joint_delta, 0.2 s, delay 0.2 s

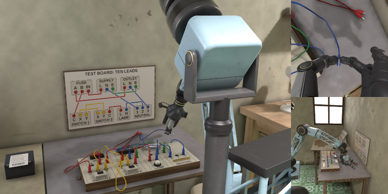R joints 27 24 -1 93 22 55 4, 741 -254 892, 30 19 -94, 72 -68 9, 4, tips 0 -16 158, 30 101 174, 0 11 160, -30 104 173. Torso joints 239. Camera -469 645 1519, 82 -51 -27, -53 -85 0

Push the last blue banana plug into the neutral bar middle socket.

R486432477628593327649496t500510494i500494503m500487493r500504497
